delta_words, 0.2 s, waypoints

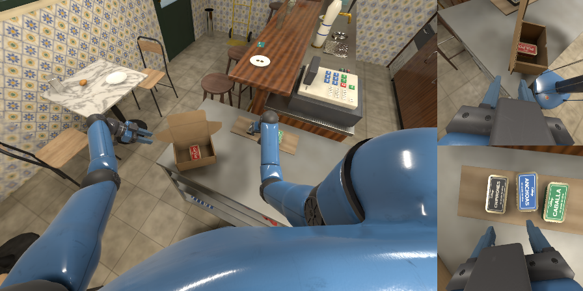R 239 743 578, 5 93 36, 99 0 -12, 68. L -355 663 484, 69 71 16, 24 -1 -97, 40. Base. Head -17 57. Camera 834, 0 83 55, 100 0 0

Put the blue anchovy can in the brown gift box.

R right 40 down 9 away 26 tipaway 1 cw 5 L right 0 B500500500
